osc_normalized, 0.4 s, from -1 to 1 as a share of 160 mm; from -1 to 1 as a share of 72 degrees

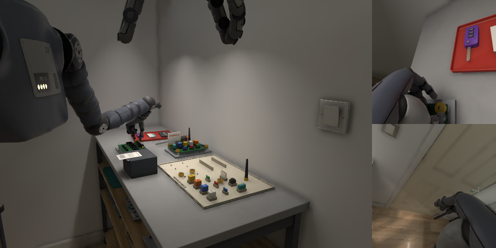R 400 -270 454, 0 0 -100, 100 0 0, 96, tips 15 -12 123, 21 106 124, 4 106 125, -13 107 122, -28 104 102. L 212 748 52, 1 0 -100, 80 -60 1, 15, tips 16 -26 124, 15 -68 125, 6 -44 74, -10 -40 66, -21 -40 59. Base. Camera 390 -574 414, 6 97 -21, 100 -6 0

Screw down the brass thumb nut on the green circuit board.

[0.000, 0.000, 0.000, 0.000, 0.000, 0.000, -1.00, 0.000, 0.000, 0.000, 0.000, 0.000, 0.000, 0.000, 0.000, 0.000, 0.000, 0.000, 0.000, 0.000, 0.000, 0.000, 0.000, -0.004, -0.059, 0.000, 0.006, 0.266, 0.69, 0.000, 0.000, 0.000, 0.000, 0.000, 0.000, 0.000, 0.000, 0.000, 0.000, 0.000, 0.000, 0.000, 0.000, 0.000, 0.000, 0.000, 0.000]
